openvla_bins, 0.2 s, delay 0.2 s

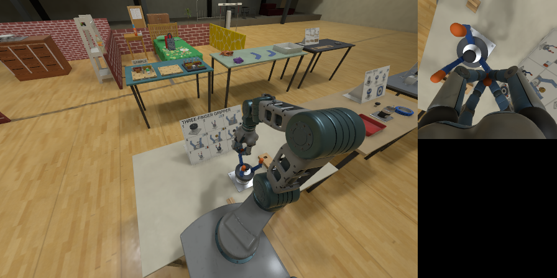R 176 59 734, 1 69 73, -23 -70 67, 14, tips 0 -16 157, 16 0 157, 0 16 157, -16 0 157. Base. Head -24 47. Camera 781, 0 -69 -73

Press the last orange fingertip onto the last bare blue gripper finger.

128 128 127 128 128 128 0 128 128 128 128 128 128 128 128 128 128 128 128 128 128 128 128 128
